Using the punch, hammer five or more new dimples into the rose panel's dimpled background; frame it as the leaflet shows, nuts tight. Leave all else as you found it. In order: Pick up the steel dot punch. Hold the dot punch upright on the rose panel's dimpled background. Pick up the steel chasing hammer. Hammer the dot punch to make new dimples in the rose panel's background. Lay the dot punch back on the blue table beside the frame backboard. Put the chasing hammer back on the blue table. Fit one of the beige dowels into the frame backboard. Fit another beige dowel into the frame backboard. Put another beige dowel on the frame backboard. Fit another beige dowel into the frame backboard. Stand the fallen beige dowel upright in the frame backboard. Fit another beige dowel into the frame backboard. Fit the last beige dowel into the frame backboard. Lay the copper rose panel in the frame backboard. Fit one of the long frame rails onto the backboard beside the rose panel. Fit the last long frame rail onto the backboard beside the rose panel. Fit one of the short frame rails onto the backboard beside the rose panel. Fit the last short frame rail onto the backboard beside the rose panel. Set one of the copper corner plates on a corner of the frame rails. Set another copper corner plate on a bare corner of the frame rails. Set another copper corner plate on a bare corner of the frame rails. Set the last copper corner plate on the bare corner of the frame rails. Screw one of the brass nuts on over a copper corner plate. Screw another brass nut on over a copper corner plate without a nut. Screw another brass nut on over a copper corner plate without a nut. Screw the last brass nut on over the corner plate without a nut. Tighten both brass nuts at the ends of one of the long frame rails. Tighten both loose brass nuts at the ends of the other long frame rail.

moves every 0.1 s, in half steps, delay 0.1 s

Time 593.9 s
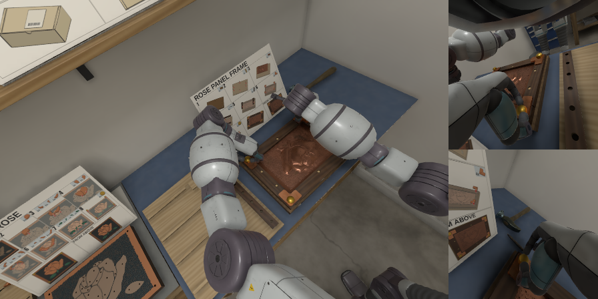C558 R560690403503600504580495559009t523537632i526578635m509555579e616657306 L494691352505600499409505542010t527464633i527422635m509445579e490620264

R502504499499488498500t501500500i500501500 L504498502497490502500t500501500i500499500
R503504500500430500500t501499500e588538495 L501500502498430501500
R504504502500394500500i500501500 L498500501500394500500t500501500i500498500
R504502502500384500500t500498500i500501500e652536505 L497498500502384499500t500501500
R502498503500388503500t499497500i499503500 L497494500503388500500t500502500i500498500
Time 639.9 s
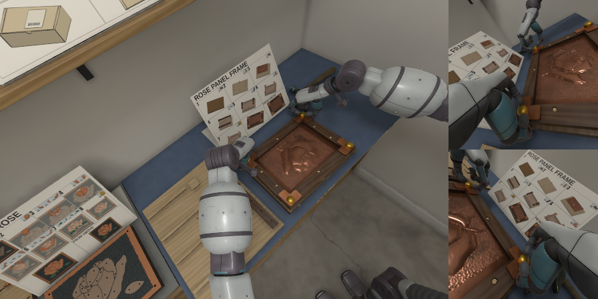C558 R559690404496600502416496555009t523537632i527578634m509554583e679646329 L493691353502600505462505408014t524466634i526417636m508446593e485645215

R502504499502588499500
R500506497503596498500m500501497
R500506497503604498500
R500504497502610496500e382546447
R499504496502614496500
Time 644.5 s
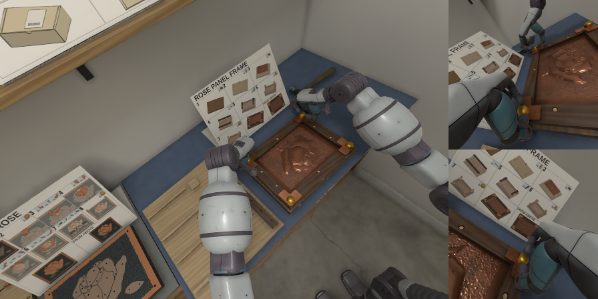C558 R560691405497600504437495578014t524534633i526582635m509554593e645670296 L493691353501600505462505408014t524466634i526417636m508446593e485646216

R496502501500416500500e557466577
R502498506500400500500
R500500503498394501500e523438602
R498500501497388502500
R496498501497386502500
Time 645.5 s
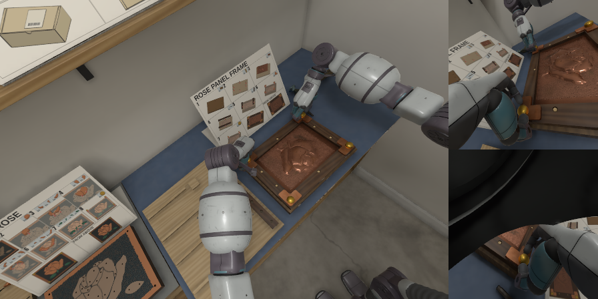C558 R558691404497600497432496427012t524535633i526581635m509554593e638636339 L492691353501600505462505408014t524466634i526417636m508446593e485645216

R501498502499576498500t500501499i500500499
R506500501500606500500t500504498i500499498m500500497
R507498502501612502500t501507498i501497498m500499496e571596404
R506498501501612502500t501505498
R503498500501612502500t501504499i501495499m500500496
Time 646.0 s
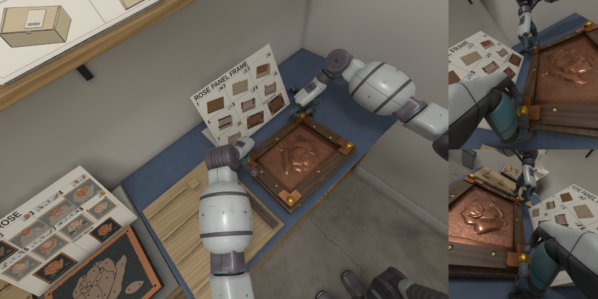C558 R559691404496600499400496494009t524537632i526579634m509554590e654656319 L493691353502600505462505408014t524466634i526417636m508446593e485646216

R502500499503608500500t501504499m500500496e498568395
R503502498503604500500m500500496
R503504498503602500500t501505499m500500496
R503504498504602499500i500495498m500500496
R502504496503602498500t502503499i500497499m500500496
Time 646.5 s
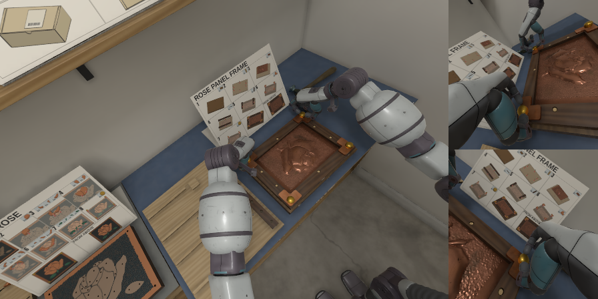C558 R560691405496600503440496580008t523537632i527578634m509554583e643670294 L493691353502600505462505408014t524466634i526417636m508446593e485645216

R499506496502596496500t502501500i500498500m500501498e406508440
R498506494502590496500t502502500m500501501e439494480
R499506496502588496500e461486514
R500506497502590496500t501502500m500500503e460476537
R498506497499594496500e462464560
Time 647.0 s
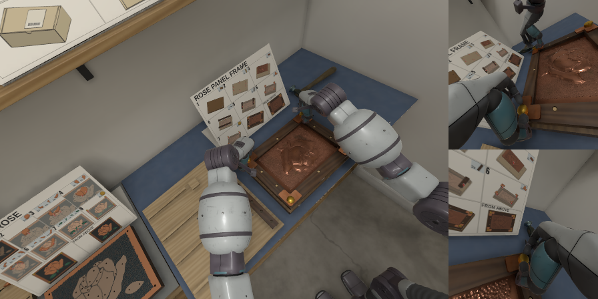C558 R560691403500600505521496598008t524538632i526579634m509555582e627668291 L493691353502600505462505408014t524466634i526417636m508446593e485646216

R495502496499600496500e452448577
R496502498499606496500e440434584
R499500498500582497500t500501500i500498500e450442567
R500498500499542498500t499500500i500500499
R503500500499482498500t500500499i500501500
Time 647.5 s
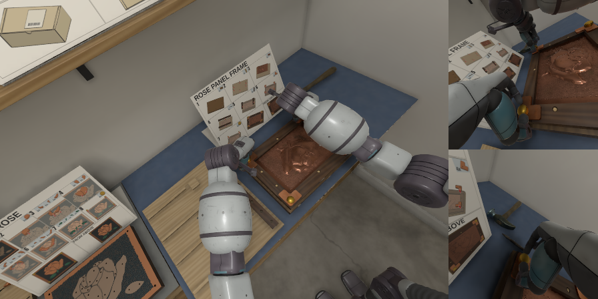C558 R560691403504600504586495552010t524537633i526579635m509554584e616656307 L492691353502600505462505408014t524466634i526417636m508446593e485645216

R504500502499424498500t501500500e596538499
R504500502500392500500t501499500i500501500
R504498502501384502500t500498500i500501500e654532507
R502498503500384503500
R500500503500384503500t500498500e648492530
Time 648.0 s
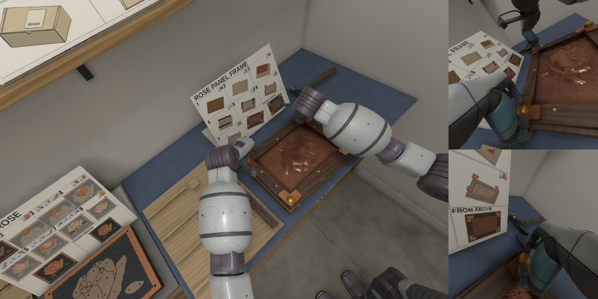C558 R560691404503600505525494597013t524535633i526581635m509554584e648663309 L493690353501600505462505408014t524466634i526417636m508446593e485645216

R498500501498386504500t500499500i500501500m500500503
R500500503498390504500m500500505
R500498503499398506500
R500498503498406507500m500500504
R498496504496412505500m500500503
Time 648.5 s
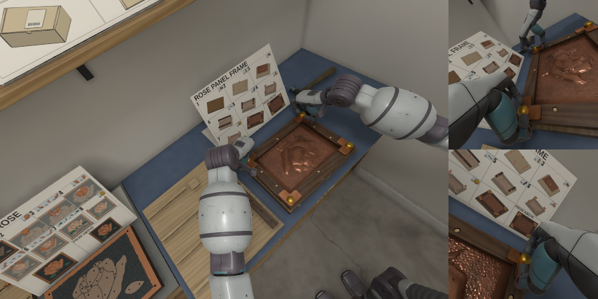C558 R560692404499600505431496573014t524534633i526582635m509554589e675652323 L493691353501600505462505408014t524466634i526417636m508446593e485646216

R498496504498416504500
R500498503498418504500m500500502
R500500503497418502500
R497498502497414502500
R496496501497412502500
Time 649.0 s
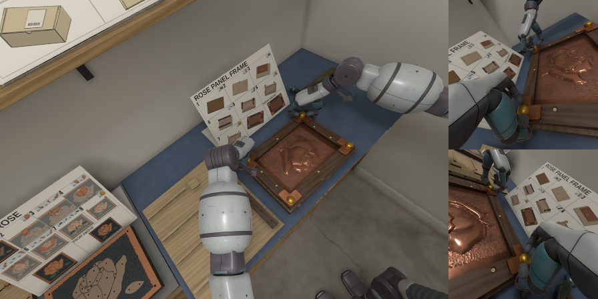C558 R559691404497600501400497503014t524534633i526582635m509554592e673638337 L493691353501600505462505408014t524466634i526417636m508446593e485646216

R496498501497410502500
R494498499497404500500m500500501
R494496499499406498500t500502500i500498500
R494494499499440498500t500504500i500495500
R499498498499486498500
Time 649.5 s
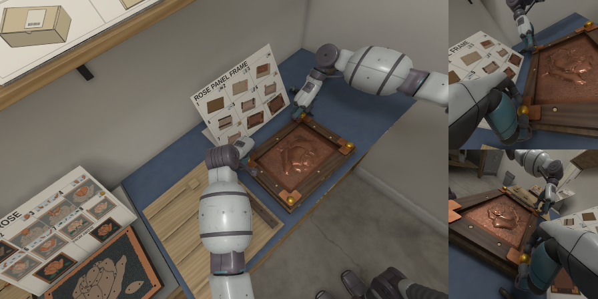C558 R558691404496600497430495428013t524534633i526581635m509554593e649626347 L493691353501600505462505408014t524466634i526417636m508446593e485645216

R503500500499542498500t501500500i500501500e555522490
R504500502499582498500t500502499i500500499m500500498
R504500499500596500500t501504498i501497498m500499496
R502498499501594502500t501505498i501495498
R503496500502590503500t501505499i501494498m500500496e581546448
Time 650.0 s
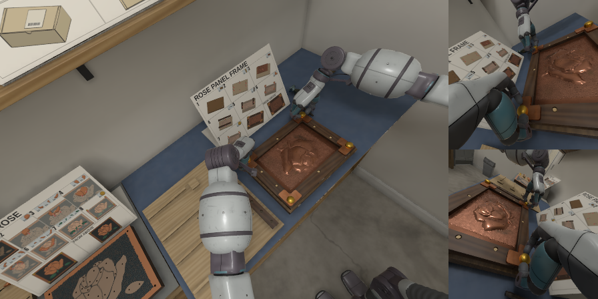C558 R559691404497600498403497475010t524537632i526579634m509554590e670636340 L493691353501600505462505408014t524466634i526417636m508446593e485646216

R503498500502584503500m500500496
R502500499502580503500m500500496
R502502499501580502500t501505499m500500496
R503504498501582502500m500500496e504552448
R502504499503582500500m500500496
